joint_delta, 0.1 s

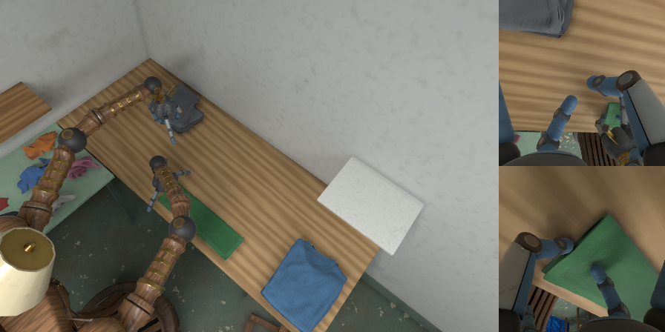R joints -11 85 -108 59 -87 76 -20, 685 222 821, 0 -8 -100, 1 -100 8, 45, tips 0 -31 179, 146 0 157, 0 33 179, -146 0 158. L joints 36 94 -89 46 -85 86 -25, 918 418 1052, 12 -8 -99, 80 -58 14, 28, tips 0 24 179, 146 0 157, 0 -23 178, -146 0 158. Torso joints 302. Base. Camera 303 -539 2520, 41 28 -87, 65 -76 6

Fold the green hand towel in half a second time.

R495500496494501509499491t500505500i500500500m500495500r500500500 L500500500500500500500501t500501500i500500500m500500500r500500500 B500500500
